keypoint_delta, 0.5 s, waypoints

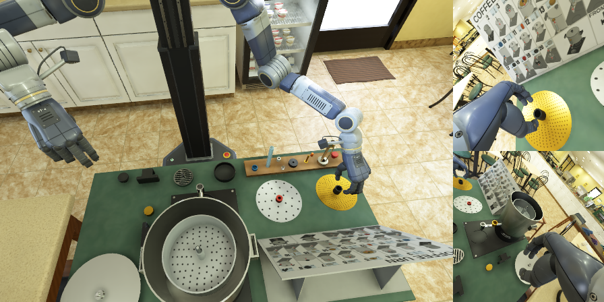R -331 440 318, 0 100 0, 66 0 -75, 28, tips 15 25 124, 23 69 126, 6 68 126, -10 40 66, -21 39 60. L 397 745 393, 0 100 -1, -37 1 93, 38, tips 15 -21 124, 24 -73 125, 6 -74 125, -10 -40 66, -22 -39 60. Base. Camera 807, -1 81 59, 100 2 0

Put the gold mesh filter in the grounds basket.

R500500500497501503503500496i500500500m500500500r500500500l500500499 L497536500502499503501500503t500500500i500500500m500500500r500501500l500500500 B500500500
